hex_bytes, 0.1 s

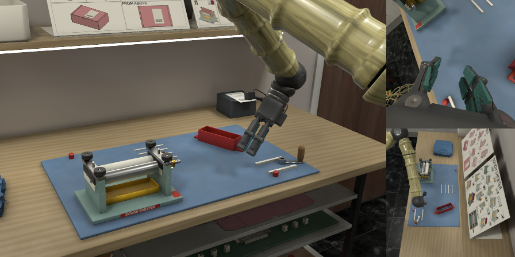R 169 480 1092, -48 83 -28, 21 42 88, 53. Base. Camera 562, 1 37 93, 100 -3 0

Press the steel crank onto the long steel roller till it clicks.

70989478A7016D86DE87A800800800
